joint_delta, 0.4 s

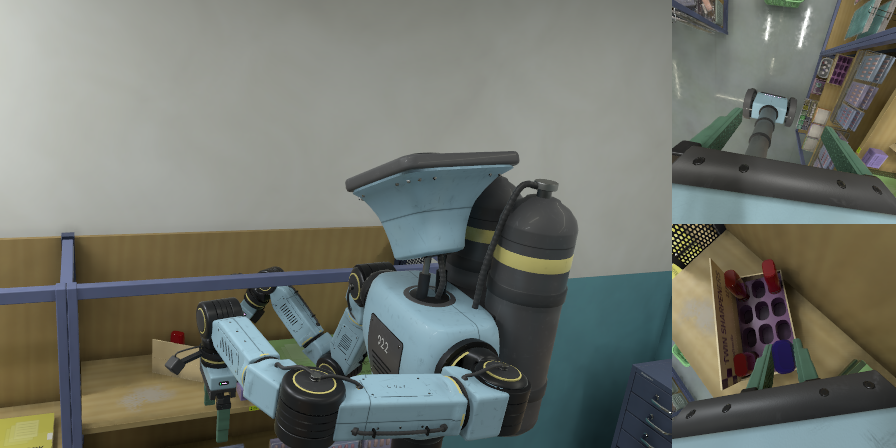R joints -2 21 61 114 26 -99 -16, 260 -638 1161, 45 -30 -84, -54 -84 1, 26. L joints 94 3 -89 84 -86 92 -99, 417 -63 1285, 0 0 -100, 0 -100 0, 110. Torso joints 559. Camera 645 966 2014, -37 -88 -30, -93 36 9

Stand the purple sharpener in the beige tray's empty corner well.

R492483496492495526493488
